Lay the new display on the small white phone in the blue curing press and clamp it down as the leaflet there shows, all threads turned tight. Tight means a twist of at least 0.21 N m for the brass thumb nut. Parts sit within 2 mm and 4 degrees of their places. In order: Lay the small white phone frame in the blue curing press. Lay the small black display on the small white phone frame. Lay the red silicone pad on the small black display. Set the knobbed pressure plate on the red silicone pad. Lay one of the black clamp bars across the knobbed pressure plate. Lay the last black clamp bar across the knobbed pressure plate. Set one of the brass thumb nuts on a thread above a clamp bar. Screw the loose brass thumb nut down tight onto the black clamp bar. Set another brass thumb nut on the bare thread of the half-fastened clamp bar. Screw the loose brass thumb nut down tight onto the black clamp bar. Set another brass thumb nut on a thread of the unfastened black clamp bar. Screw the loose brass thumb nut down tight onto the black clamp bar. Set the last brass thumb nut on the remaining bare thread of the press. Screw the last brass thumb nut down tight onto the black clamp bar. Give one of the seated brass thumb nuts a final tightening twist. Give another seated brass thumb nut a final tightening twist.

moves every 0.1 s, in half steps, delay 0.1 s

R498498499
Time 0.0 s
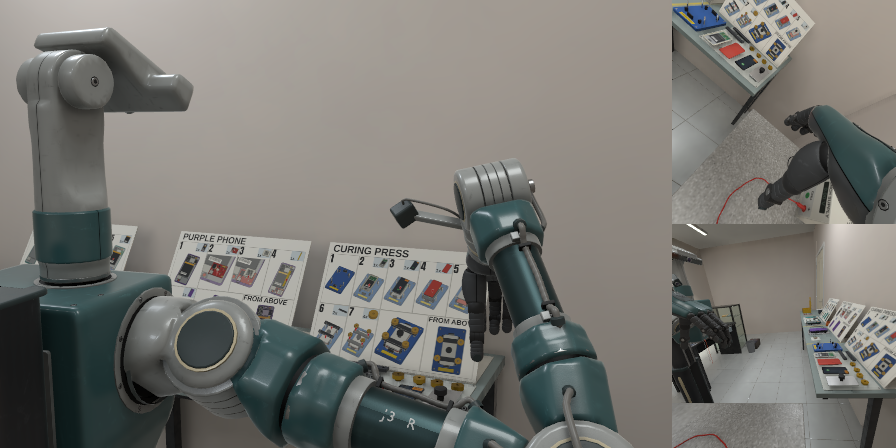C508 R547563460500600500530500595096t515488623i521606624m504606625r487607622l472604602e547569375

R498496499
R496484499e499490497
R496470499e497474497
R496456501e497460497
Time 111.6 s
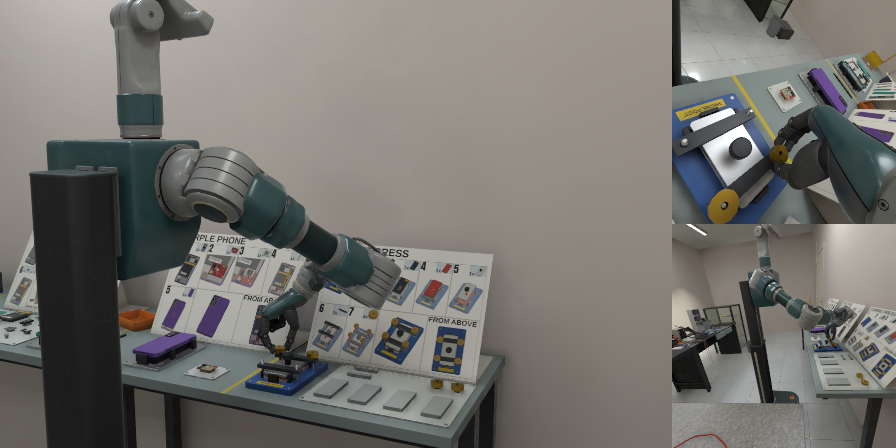C508 R468623630500600500400500497018t510530624i524562625m506562624r490543556l478542551e514566557

Rt499500500i501500500m500499500
Rt500499500i501501500m500501500
Rt501499500i500502500m500502500
Rt501499500i500502500m500502500
Rt501499500i500503500m500503500
Rt504494500i500506500m500506500r500499504l500499503
Rt506494500
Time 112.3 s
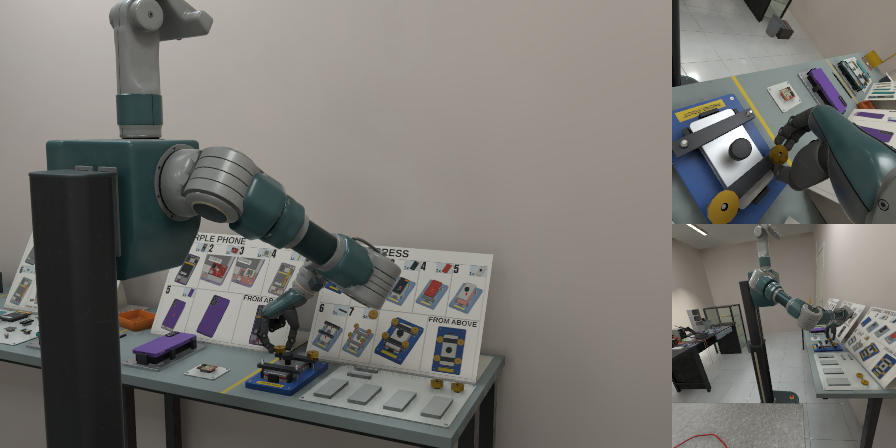C508 R467623630500600500400500498024t509526624i525566625m507566625r490543556l478542551e514566557

Rt505496500r500498507l501498506
Rt502500500l500499503
R498494499498502499500i499501500m500501500r500501503l500500503
R498482499498504499500r500500502l500500502
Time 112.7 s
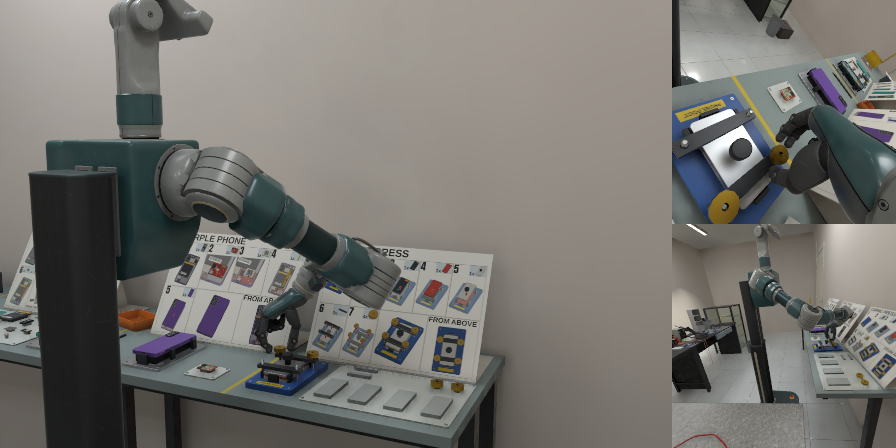C508 R468623630500600500400500498033t514522624i524570625m506570625r490541563l478540556e514566557

R513470494500510500500r500500502
R537462484501520498500r500499502
R566468473501530498500l501500501
R589482464500538500500
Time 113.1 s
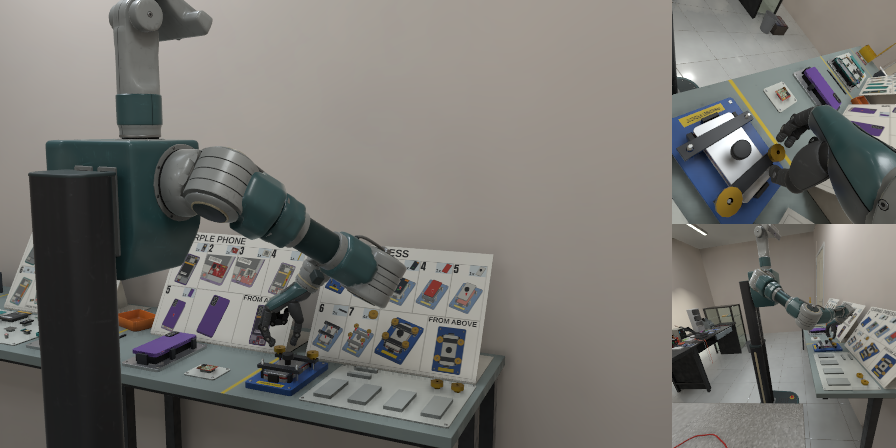C508 R473617628501600500400501508033t514523624i523571625m507571625r490541565l478540558e520563550

R604496458500542500500
R608500457500542500500l500499501
R606500457500540500500e533476416
R608500457500540500500e528472421
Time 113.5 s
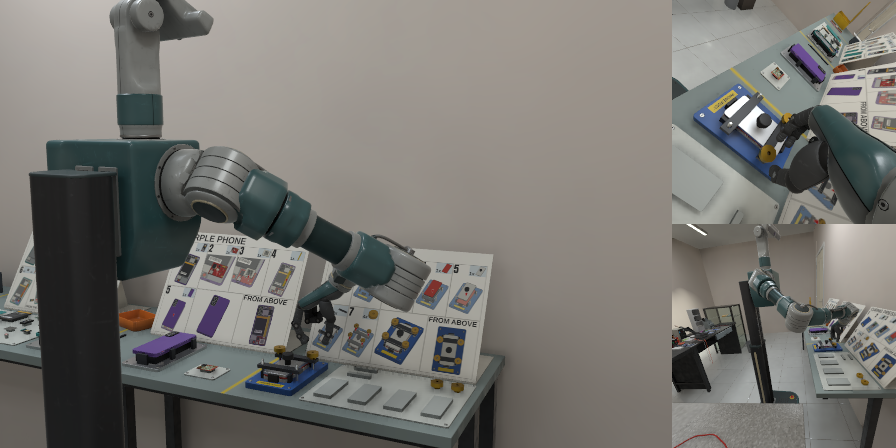C508 R494616620500600500407500536033t514523624i523571625m507571625r490540566l479539559e528560532

R608500457500542500500e522472425
R608498457500542500500
R608500457501542498500
R608498457501540498500
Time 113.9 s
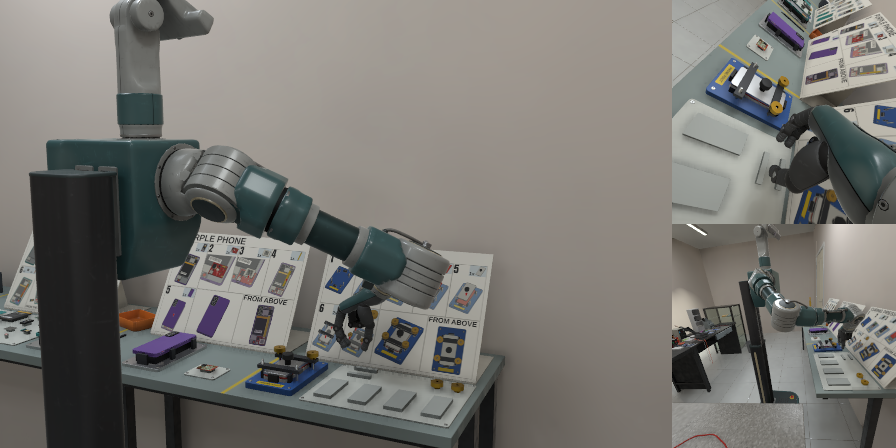C508 R517615611500600500421500561033t514523624i523571625m507571625r490540566l478539560e531555518

R608500457500540500500
R610498458500542500500
R606502458499542497500
R600506459499542497500
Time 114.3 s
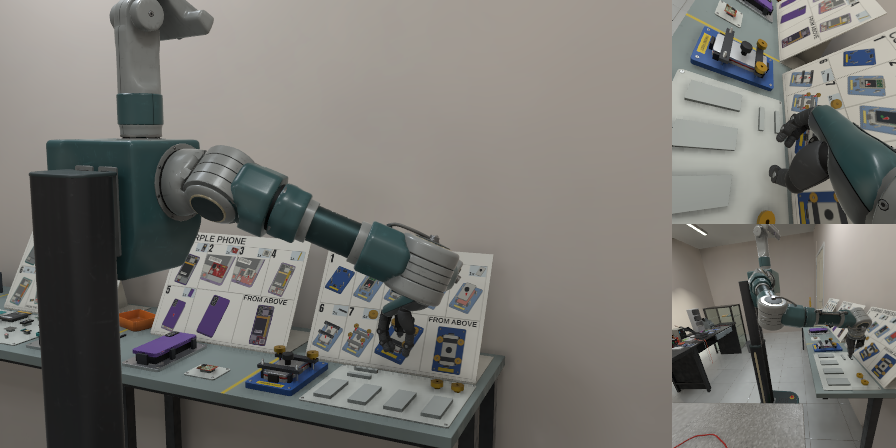C508 R540615603500600500442499581033t514523624i523571625m507571625r490540566l478539560e533551508

R580522467501532498500e501492484
R551544479500518500500
R522554490t501500500
R503546497
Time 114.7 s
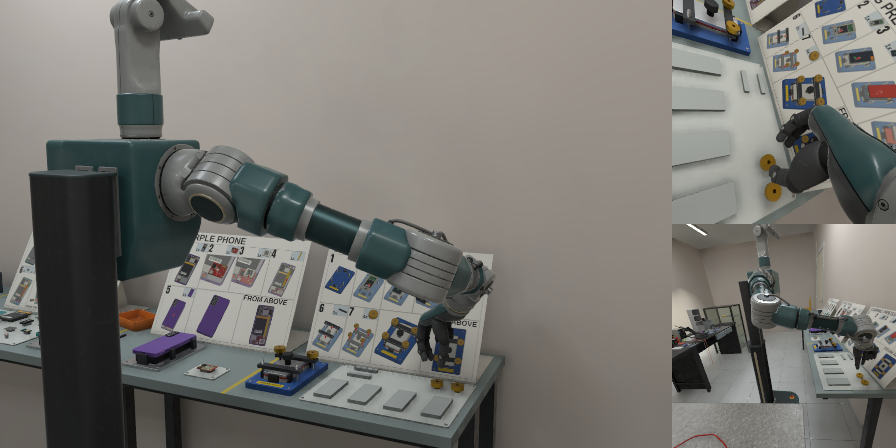C508 R554622597500600500458500591033t514523624i523571625m507571625r490540566l478539560e532552507

R498526499501500498500
hold
hold
hold
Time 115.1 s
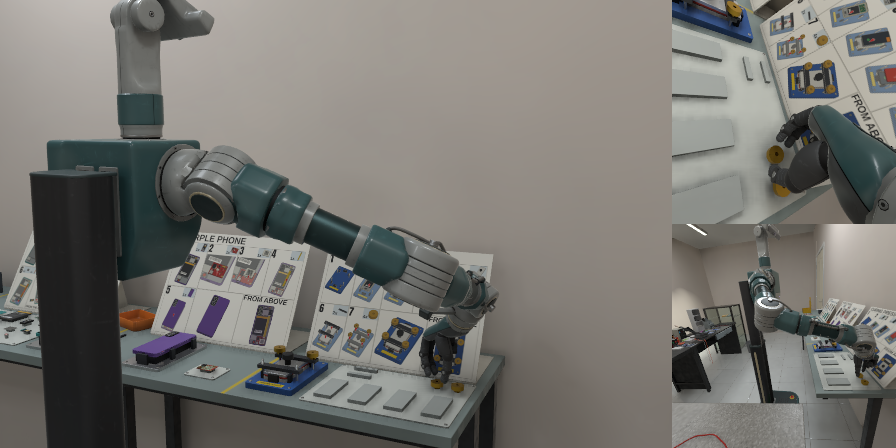C508 R555627597500600500458500591033t515523624i523571625m507571625r490540566l478539560e531553508

hold
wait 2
R496496499
hold
hold
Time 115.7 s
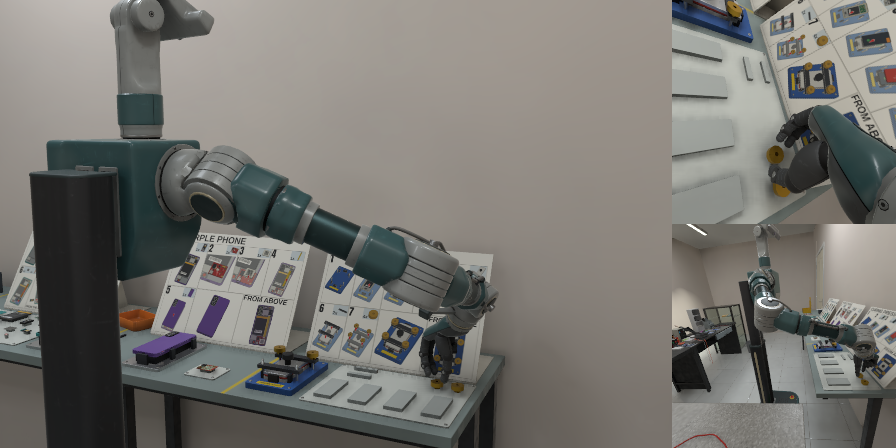C508 R555626597500600500458500591033t515523624i523571625m507571625r490540566l478539560e531553508

hold
R497504503t500499500i500501500m500501500
R498508506
R498514506
R499518504
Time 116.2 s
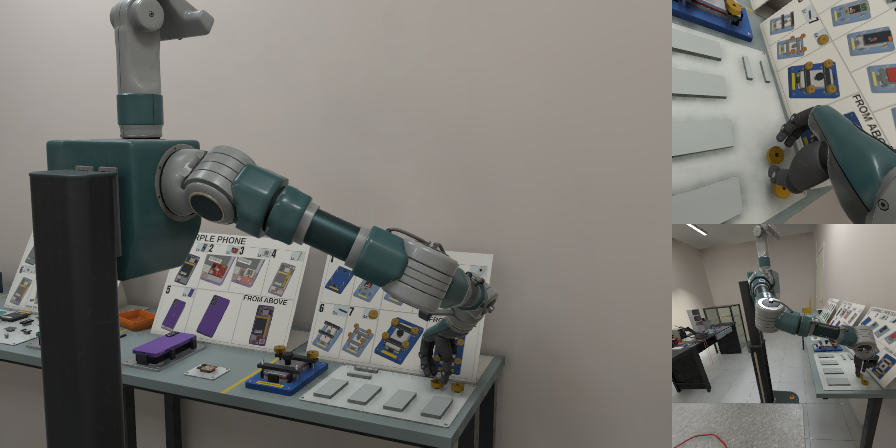C508 R555628598500600500458500591035t515522624i523572625m507572625r490540566l478539560e531554509

R497518503
R497512501
R498506499
hold
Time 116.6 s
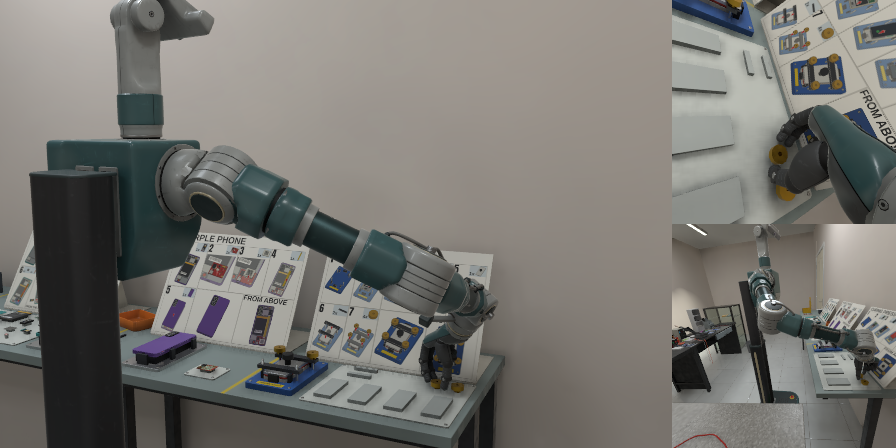C508 R555631599500600500458500591035t515522624i523572625m507572625r490540566l478539560e530556510

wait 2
Rt500505500i500496500m500496500
hold
Ri500496500m500496500
Rt500503500i500496500m500496500
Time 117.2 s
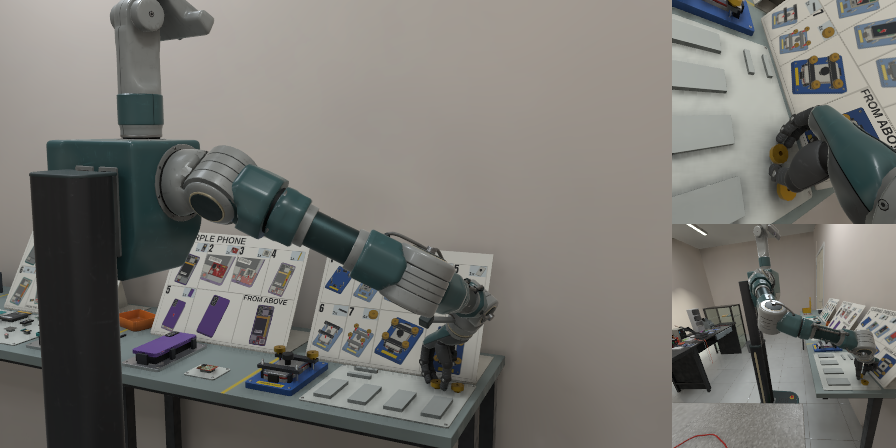C508 R555631599500600500458500591028t515526624i523568625m507568625r490540566l478539560e530556510

Rt500503500i500496500m500496500
Rt500504500i500496500m500496500
Rt500499500i500501500m500496500
Rt499500500i500499500m500501500
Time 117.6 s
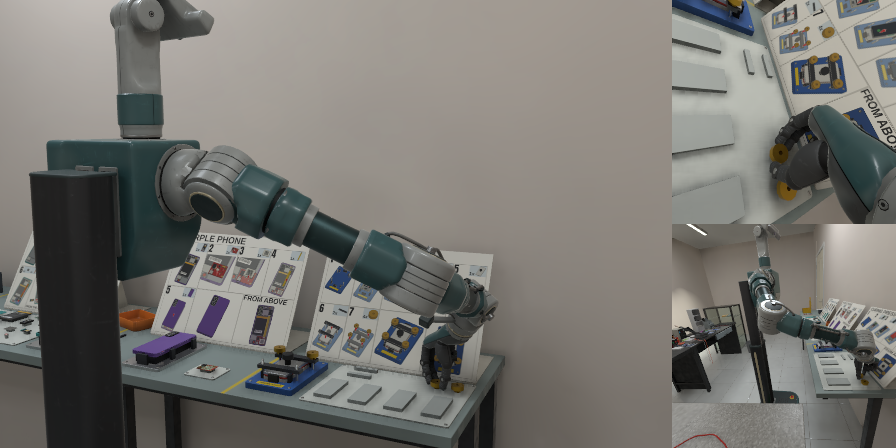C508 R555631599500600500458500591022t515527624i524565625m507564625r490540566l478539560e530556511

Rt500507498i500496499m500498499l501500499
Rt501515496i499493498m499495498r500500497l501500497
hold
Ri499493498r500500497l501500497
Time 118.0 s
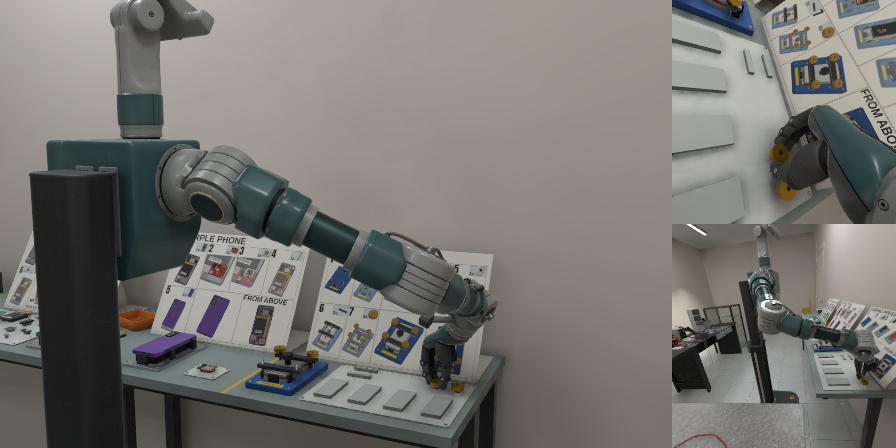C508 R555631599500600500458500591020t515529624i524565625m506563625r490540564l479539558e530556510

R496492499m500495498r500500497l501501497
R496482499
R498462499t501513497i499492498r500500497l500500498
R498438499m500494498r500501497l500500498
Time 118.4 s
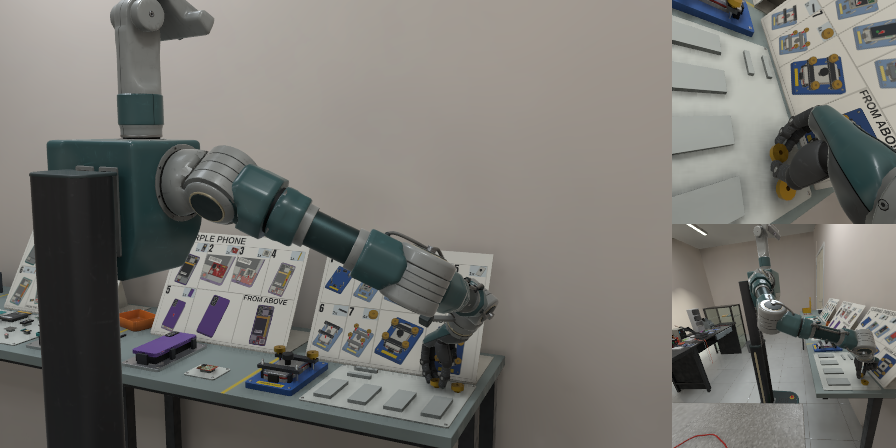C508 R555629598500600500458500591020t515529624i524565625m506563625r490540561l479540555e531555509

R484426503l500500498
R458430505t502514496r500501498l500501498
R427448510499498502500t502515496i499492498r500501498
R403472513l500501499e504482482
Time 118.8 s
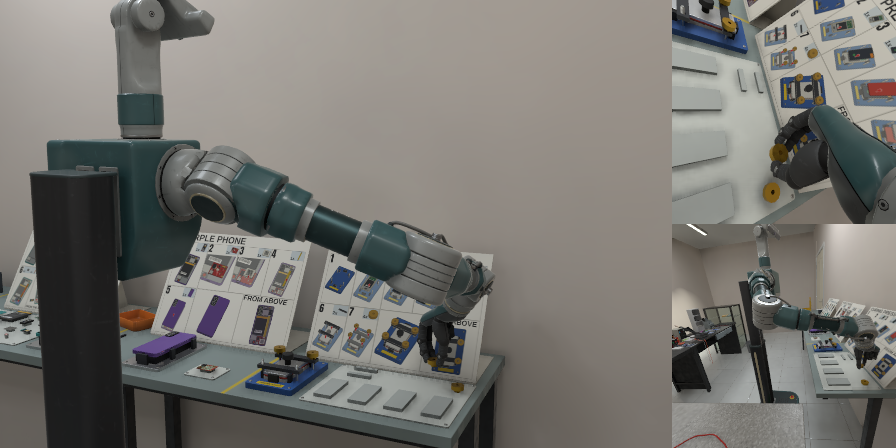C508 R550616599501600500458500591019t515529624i524564625m506563625r490541558l479540552e533549504

R388492516500496500500i498491497r500501499l500501499e501490490
R383498517t502515495m500493497
R381500516500496500500t502516495r499501499
R381500516l500501500
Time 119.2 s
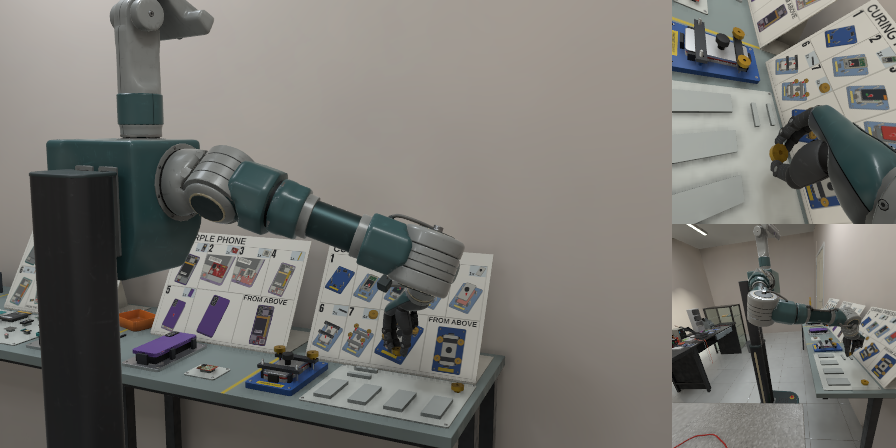C508 R529614602501600500457501590019t515529624i523564625m506563625r490542557l478541551e533548503

R383498519501496503500i499490497
R383498517t502517495
R381498516
R381498516500498500500
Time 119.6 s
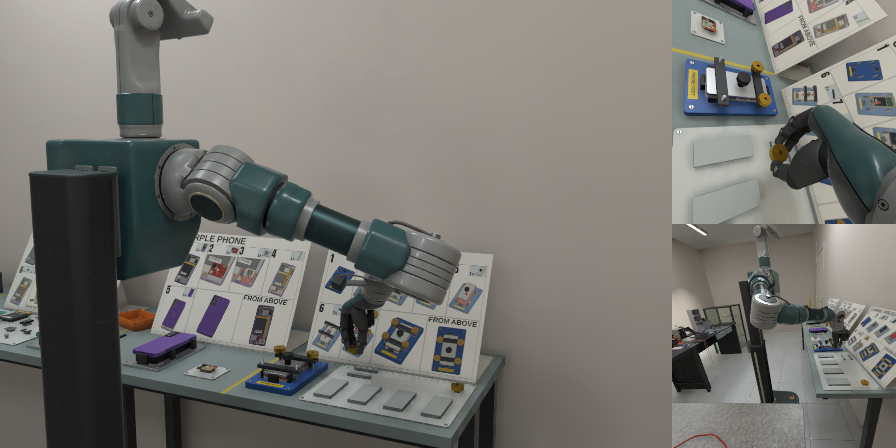C508 R506615606500600500455500589019t515530624i524564625m506562625r489543556l478542551e532553507

R381498516500496500500
R383498517
R383498517500496500500e482544551
R383498517e476546555
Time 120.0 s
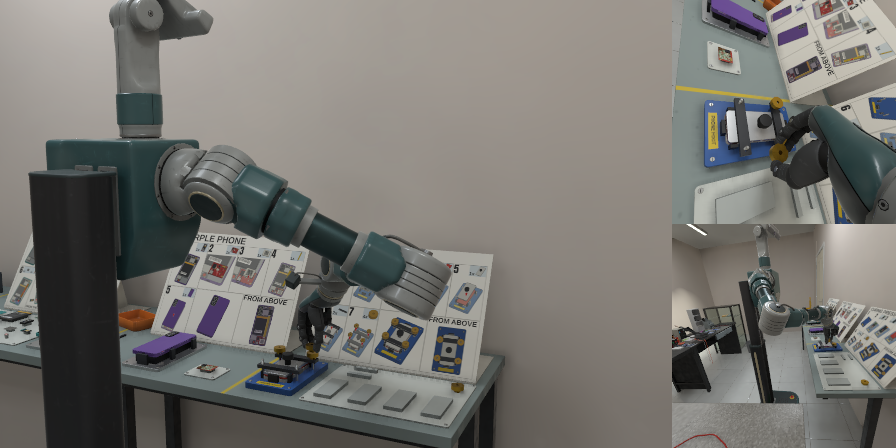C508 R482615609500600500453500588019t515530624i524564625m506562625r489543556l478542551e528562516

R392500516
R406508512500498500500
R432516508
R463522503
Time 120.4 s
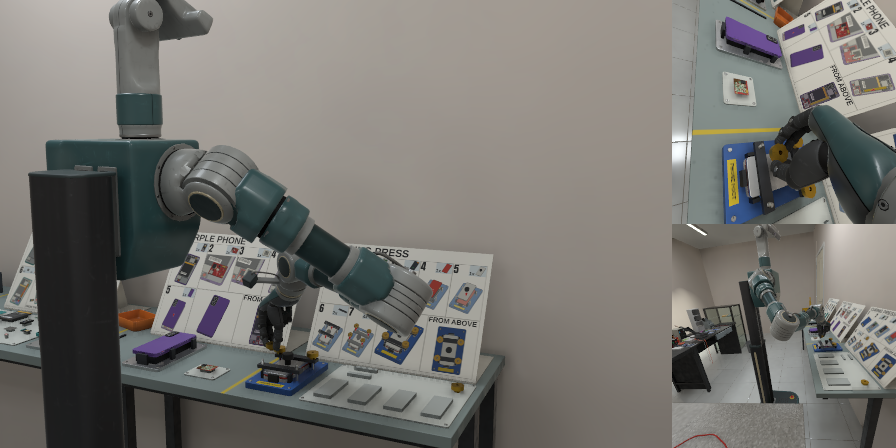C508 R462616612500600500451500587019t515530624i524564625m506562625r489543556l478542551e522571526

R487520500
hold
hold
hold
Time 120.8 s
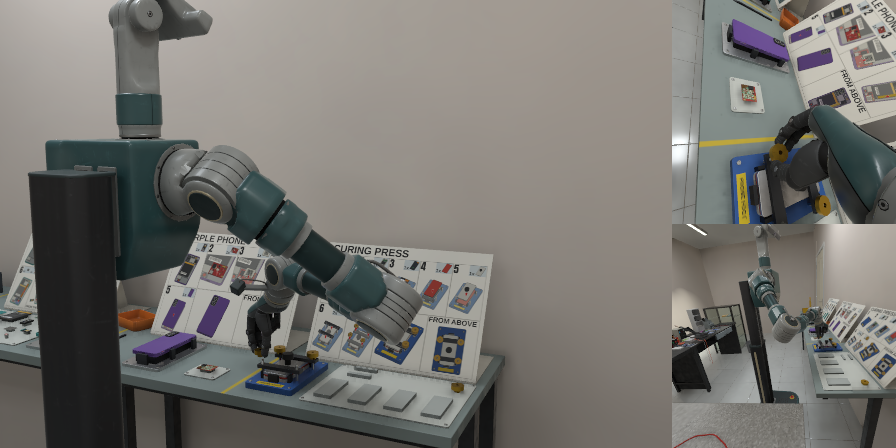C508 R459619613500600500451500587019t515530624i524564625m506562625r489543556l478542551e520572526

R496500501
hold
R502506501
R506510500
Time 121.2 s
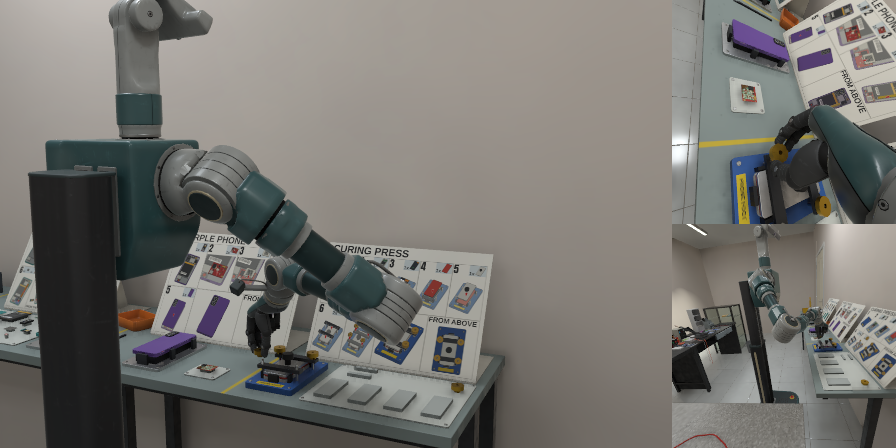C508 R459619613500600500451500587019t515530624i524564625m506562625r489543556l478542551e520572526

R505516497502500501500
R501514498
R496510499
R496504501
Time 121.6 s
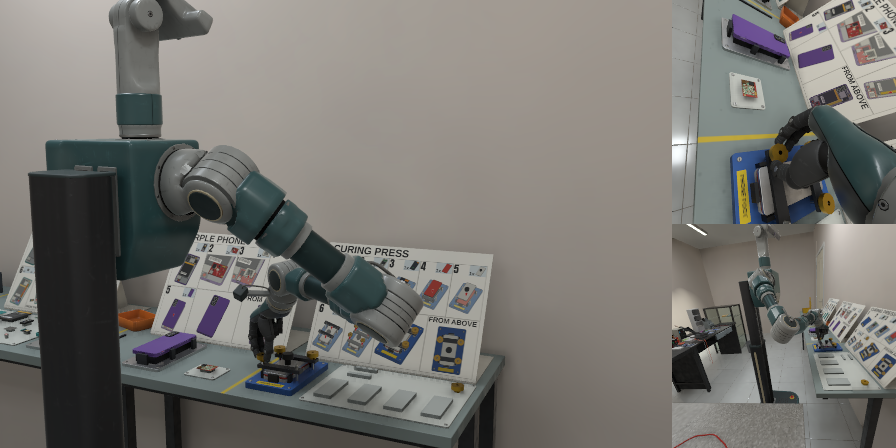C508 R460622613500600500451499587019t515529624i524564625m506562624r489543556l478542551e520573525

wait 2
Rt501509498i499495499m500497499
Rt500499500i500499500m500499500
Ri500501500m500501500
Rt500499500i500502500m500502500
Rt500499500i500503500m500503500
Rt500498500i500503500m500503500
Rt500497500m500503500
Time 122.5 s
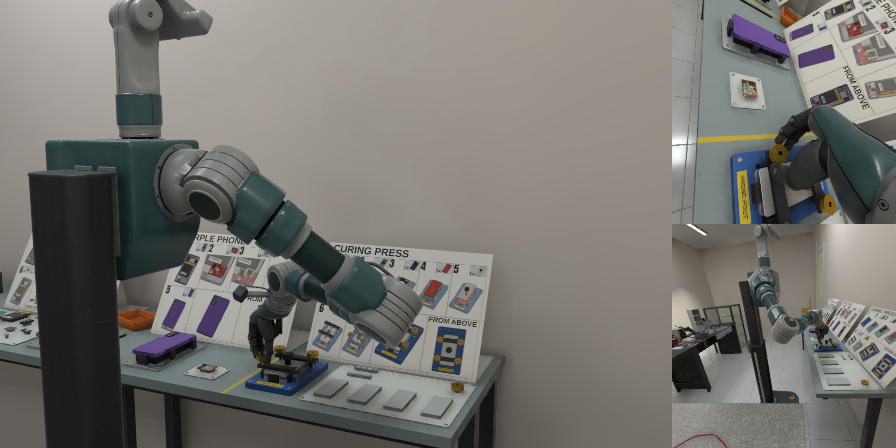C508 R460622613500600501451499587027t515525624i524568625m506566625r489543556l478542551e520573525

hold
Rt500499500i500501500m500503500r500498503l500500502
Ri500501500r500498506l501498505
R489498488i500501500r501498506l501497505
R473496466i500501500m500501501r500500502l501498505
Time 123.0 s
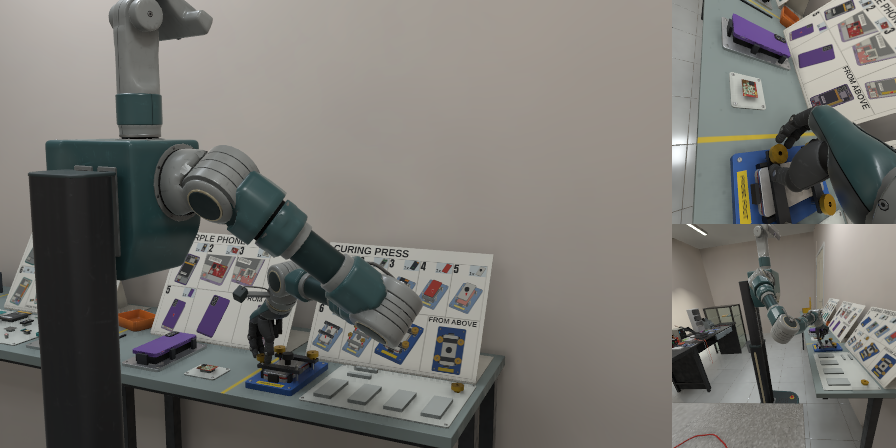C508 R460622612500600501451499587030t515524624i524569625m506569625r490540561l478540555e520573524

R473496460r500500502l500500503
R492498472r500500502l500500502
R524500497
R554502522m499496499r500500502l501500501
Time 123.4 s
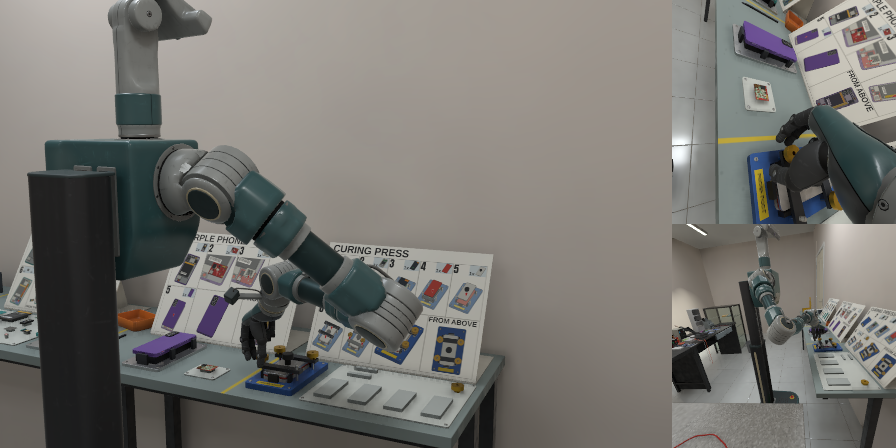C508 R458622607499600501451499587034t515524624i524570625m508575627r490540564l478539558e520573521

R562502535m498493498r500500502l501500501
R546502532499502497500m498488497
R520502530i498492499
R490500537i498491499m501500500
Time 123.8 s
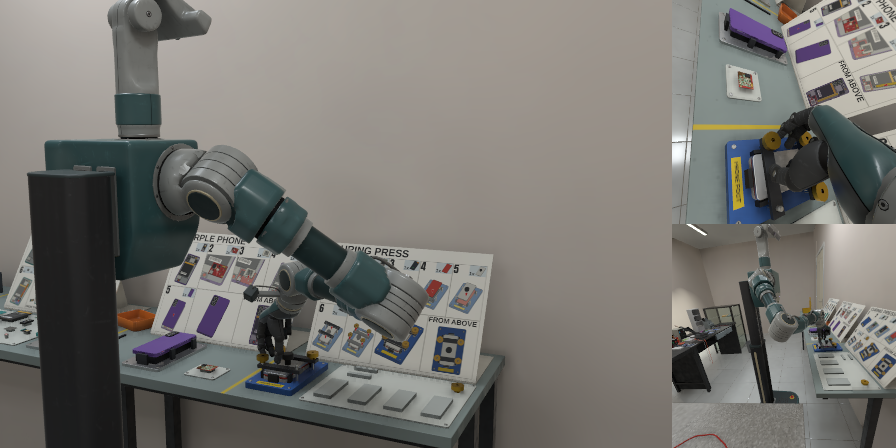C508 R467622613500600500451500587031t515524624i524571626m506567625r490540565l479539559e522570523

R471498537i499497500m500502501
R469498526i500501500
R462498500
R447498476m500501500
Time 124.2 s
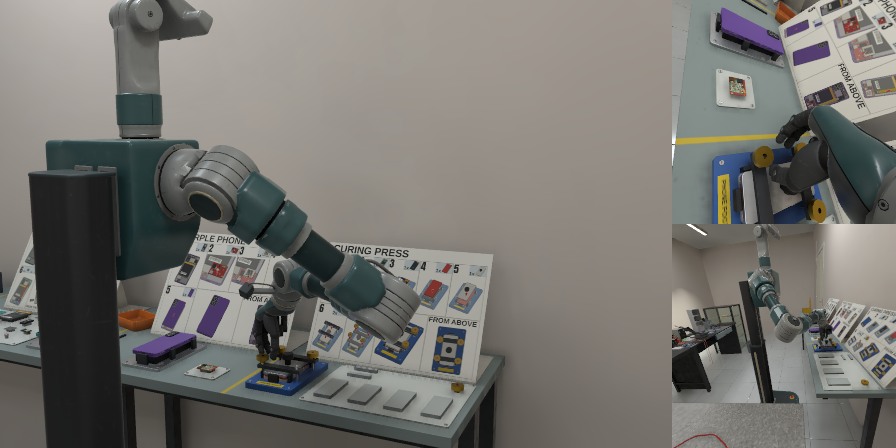C508 R461622618500600500451500587031t513524624i523570625m506569626r490540566l479539559e519573529

R442500465
R448500464t509502500
R471498466t514509500
R502498463t508508499
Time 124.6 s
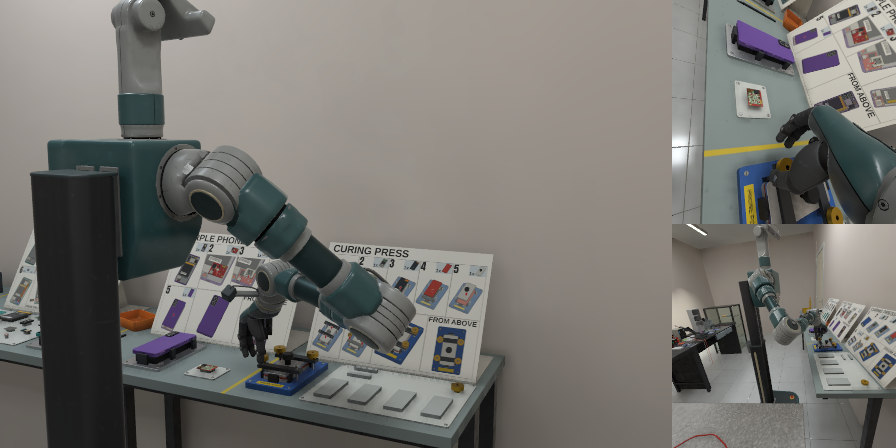C508 R453622612500600500451500587033t515523624i524570625m506570625r490540566l479539559e517576527

R524500464t501502500
R529502476t498499500
R536500499
R551502523m500497499
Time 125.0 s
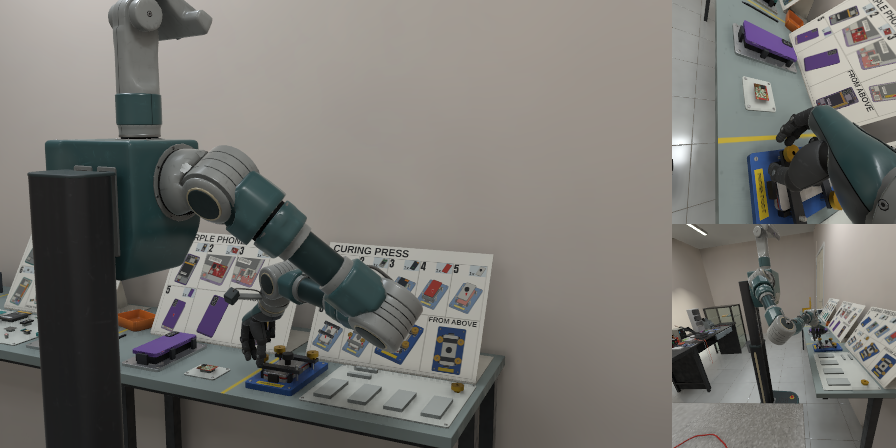C508 R458622607499600501451499587034t516524624i524570625m507575626r490540566l479539559e520573521

R560502534m499494498
R545504529i500499500m498489497e515480513
R518502529i498492499m499495499
R490500537i498492499m500500501
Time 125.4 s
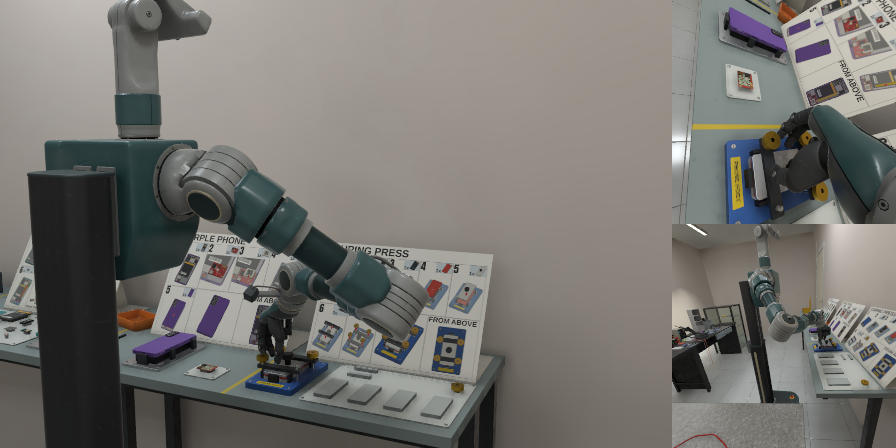C508 R467622614500600500451500587031t515524624i524571625m506568624r490540566l479539559e523569523

R471498537i500498500
R467498523
R461498498
R445498476i500501500
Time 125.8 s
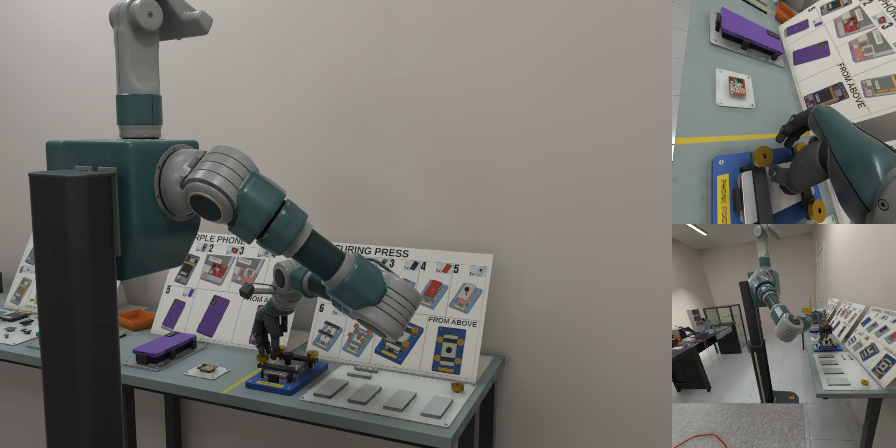C508 R461622618500600500451500587031t513523624i524569625m506569626r490540566l479539559e520573529

R442500465
R450500465t509503501
R472498468t513510501
R503500463t505507500
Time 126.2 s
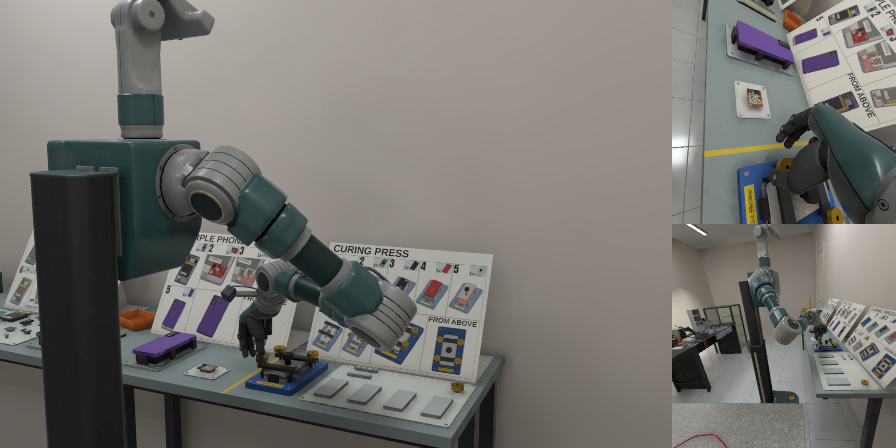C508 R453622612500600500451500587032t516523625i524570625m506569626r490540566l479539559e517576527

R522502463t500502500
R527500475t498499500
R534500498
R554500522
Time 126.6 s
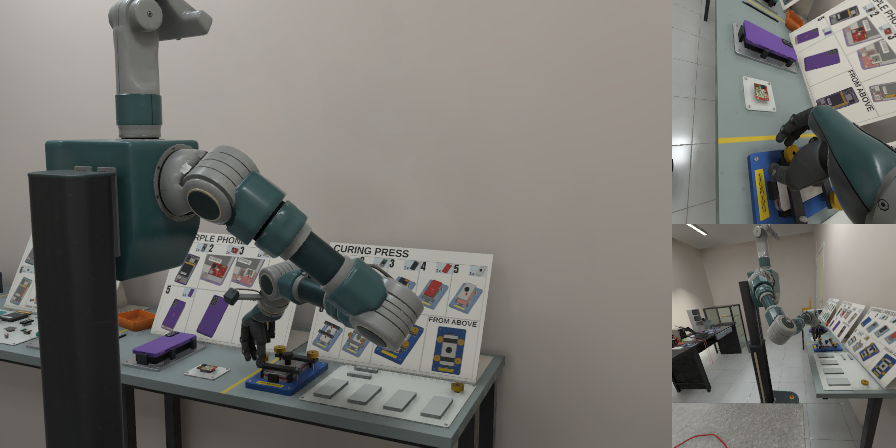C508 R458622607499600501451499587033t516524625i524570625m508575627r490540566l479539559e521572521

R562502535m499494498
R546502532m498489497
R520502530i498492499
R488500536i498492499m499500500
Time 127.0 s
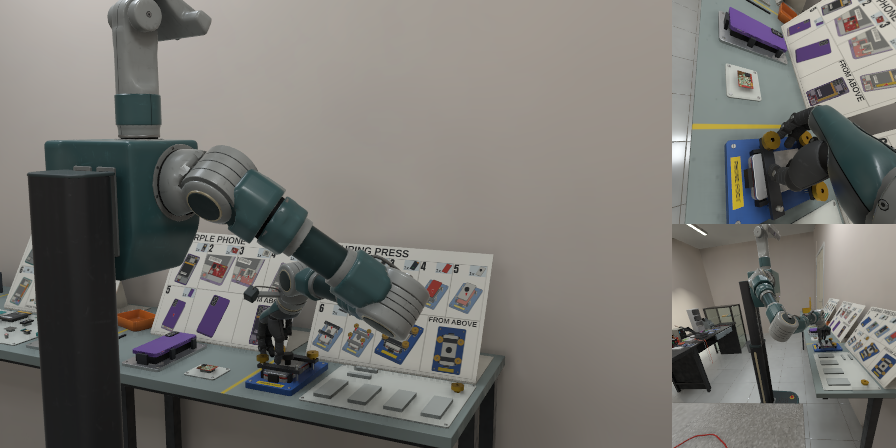C508 R467622614500600500451500587031t515524625i524571626m506568625r490540566l479539559e523570523

R469498536i500498500m500502501
R467498523
R463500498
R445500476i500501500
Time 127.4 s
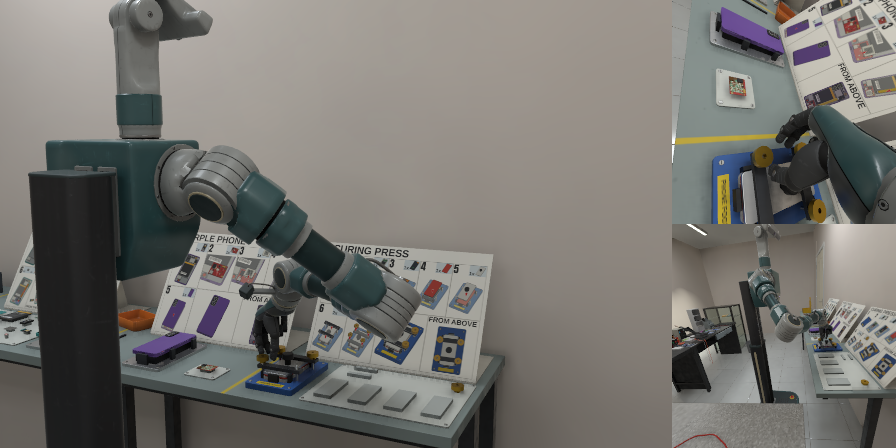C508 R461622618500600500451500587031t513523625i524569626m506570626r490540566l479539559e520573529

R441498466
R450498465t509503500
R473498466t513510500
R502500461t506508499
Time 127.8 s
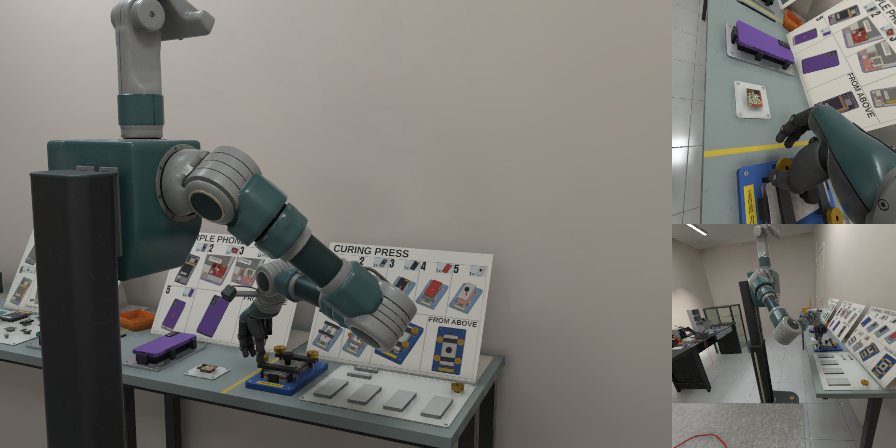C508 R453622612500600500451500587032t515523625i524570625m506570626r490540566l479539559e517576527

R522502463t500502500
R529502476t498499500
R535500501
R553500524m500497499
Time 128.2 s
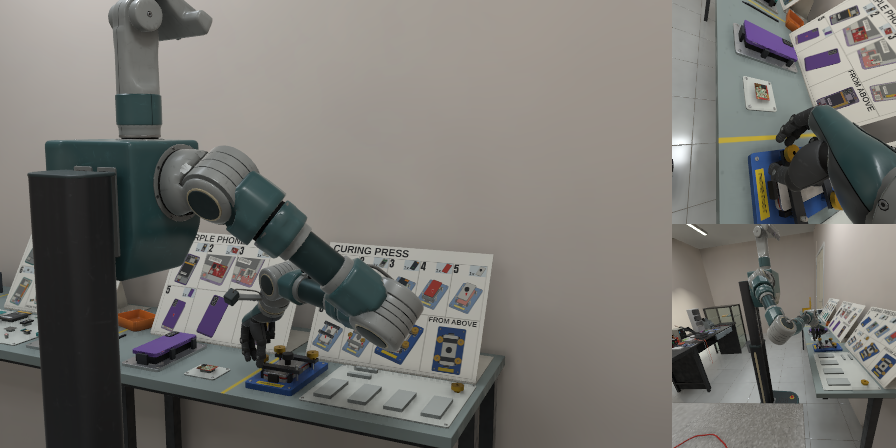C508 R458622607499600501451499587034t516524624i524570625m507575627r490540566l479539559e521573521

R560502534m499493498
R547502530m498489497e515478513
R520502530i498492499
R490500537i498492499m500500501
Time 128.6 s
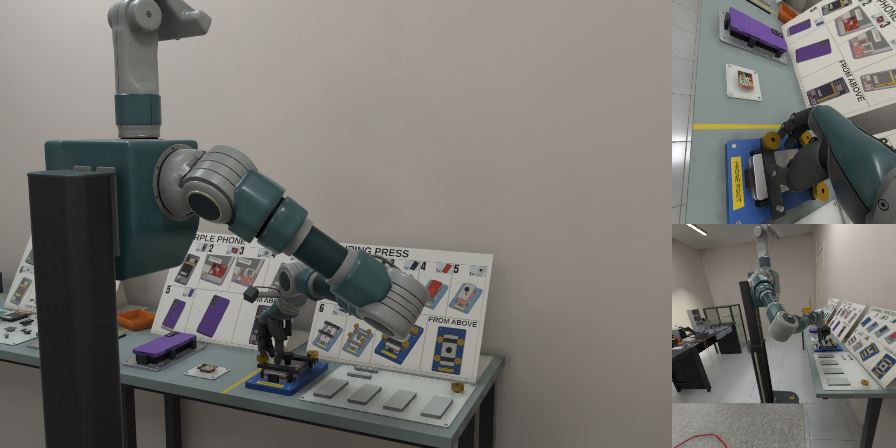C508 R467622614500600500451500587031t515524624i524571626m506568624r490540566l479539559e523569524

R469498536i500498500
R467498523
R460500500m500501500
R445500476i500501500
